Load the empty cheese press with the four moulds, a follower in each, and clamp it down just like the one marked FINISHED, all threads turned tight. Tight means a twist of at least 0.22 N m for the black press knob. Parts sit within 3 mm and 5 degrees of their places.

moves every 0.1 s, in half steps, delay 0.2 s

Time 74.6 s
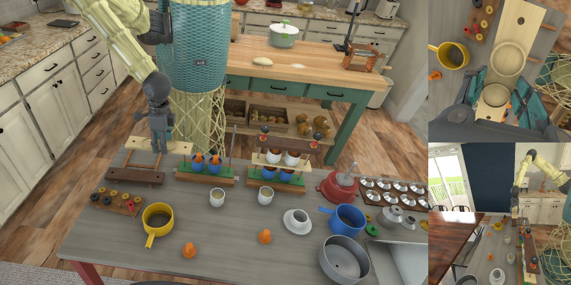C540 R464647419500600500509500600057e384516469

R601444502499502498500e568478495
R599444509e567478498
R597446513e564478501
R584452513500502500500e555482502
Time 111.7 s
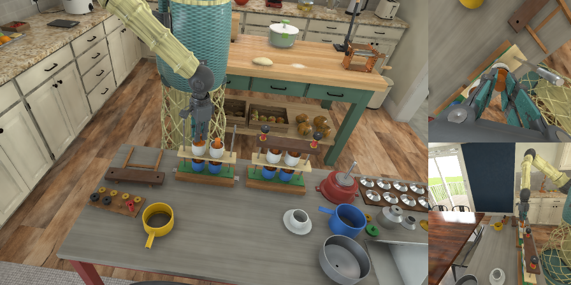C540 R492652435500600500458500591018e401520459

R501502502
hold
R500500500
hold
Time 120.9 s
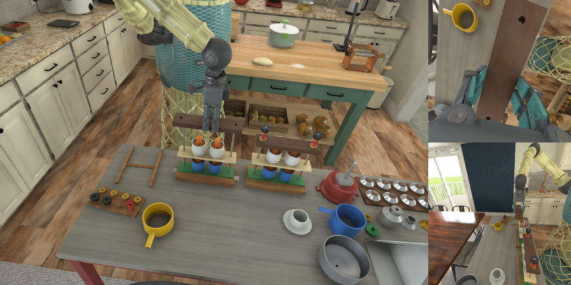C540 R502624425500600500511500599057e406509467

R506514536
R502518519
R501516507
R501514502
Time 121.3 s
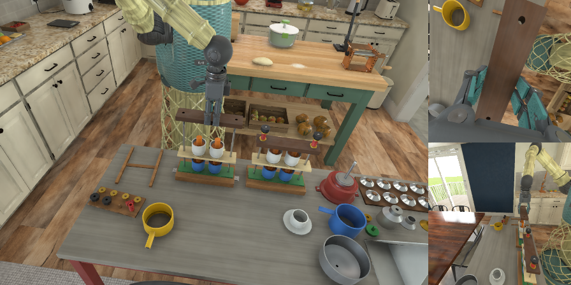C540 R503626433500600500512500599057e407507469

R501514502
R500518503496500498500e499504496
R500522503491500495500
R497524502
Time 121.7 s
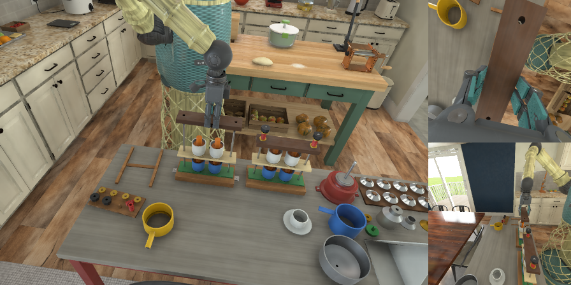C540 R504631434500600500511500599057e408508468

R498522504496500498500
R500520503
R500518503500500500500
hold
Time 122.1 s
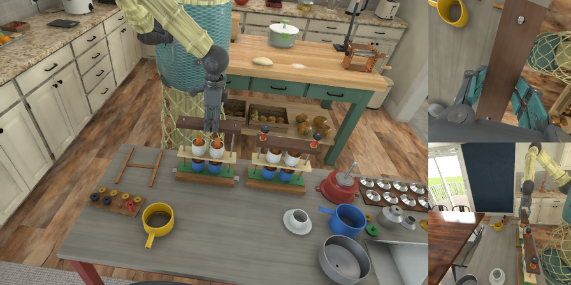C540 R503636434503600495511505599058e410508468

hold
hold
R501508502504500502500
R503520500505500503500
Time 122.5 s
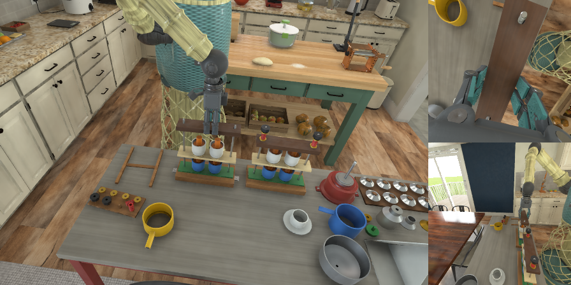C540 R503638434503600495511505599057e410508467

R502532499507500505500
R502536499505500503500
R502530499e508522481
R500522500e505516486
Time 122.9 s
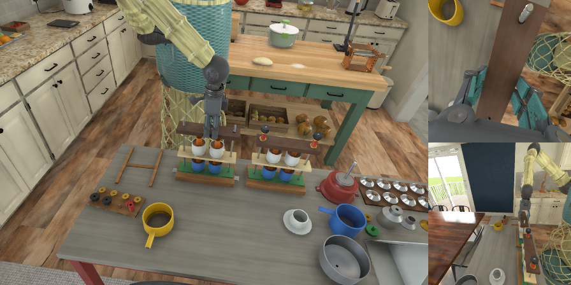C540 R503644434500600499511501599057e413512464

R498516501e507510492
R501512502500500500510e506504495
R501508502e505504496
Re502502499
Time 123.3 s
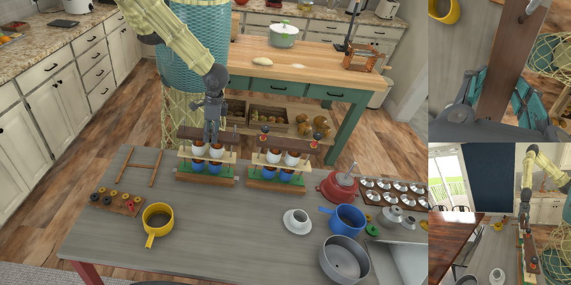C540 R503648434500600500511500599059e414515461

hold
hold
hold
R501484502
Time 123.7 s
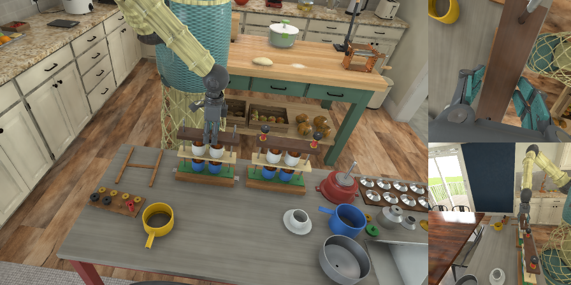C540 R503648434500600500511500599068e414515461

R499466498
R487444487500494500500
R472434471500486500500
R445448449500476500500e421514506
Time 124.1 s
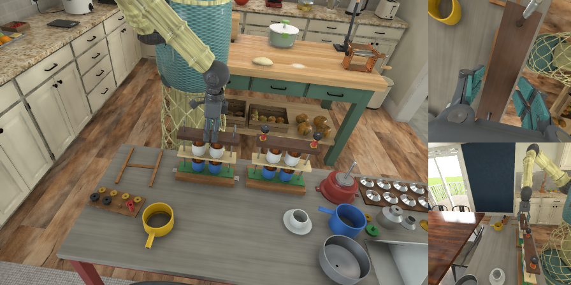C540 R502642433500600500509500600068e411512464

R423472434500470500465e406532497
R407500433500466500500e407542494
R401520445501462502500e411546496
R401534458501460502500e414550497
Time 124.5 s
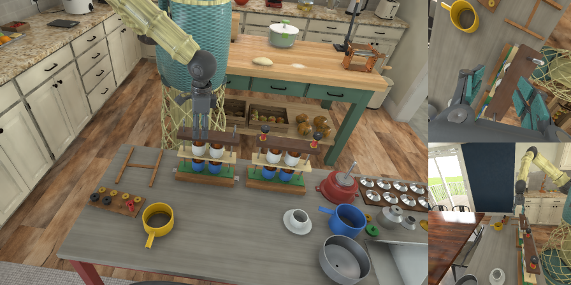C540 R487635421501600500488500599068e392518464

R402544465498458501500e417550501
R398552470498456501500e417552504
R398558473498454501500e417556507
R397560476500454500500
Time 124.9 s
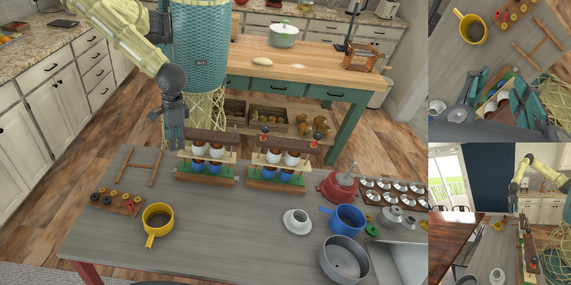C540 R466644413500600500458500591032e373529464

R400562479500454500500
R402560478498454501500e427556517
R402560478498454501500
R400564479498456501500
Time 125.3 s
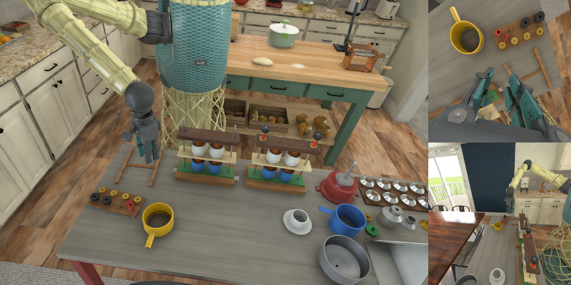C540 R444657408500600500430500571033e357541467

R402566478498460501500e442554520
R409568477500464500500e450556517
R417570481500468500500e460550514
R438566485498474501500e474542505
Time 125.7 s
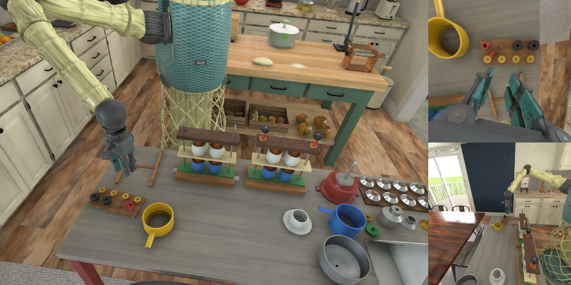C540 R423671403501600500412500547033e344554471

R460556491498480501500
R479540496498488501500
R493524498498494501500
R500512500
